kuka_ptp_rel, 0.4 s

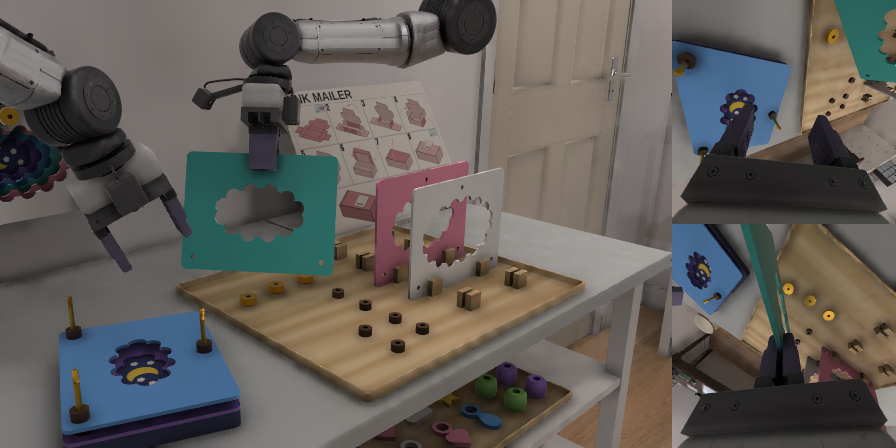R joints -11 24 -59 116 19 -80 30, 121 -28 204, -16 29 -94, 48 -81 -33, 4. L joints 13 55 -94 112 30 -38 47, 94 202 154, -16 -36 -92, -41 -82 40, 68. Torso joints 690. Base. Camera -508 675 400, 55 -78 -29, -81 -58 0

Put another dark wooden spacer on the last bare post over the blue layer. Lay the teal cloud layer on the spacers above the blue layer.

R: PTP_REL {A1 -11.16, A2 1.45, A3 8.41, A4 0.60, A5 2.43, A6 18.70, A7 9.22}
R: GRIP(0.0)
L: PTP_REL {A1 3.85, A2 -4.45, A3 -0.23, A4 -1.40, A5 10.16, A6 2.14, A7 -3.49}
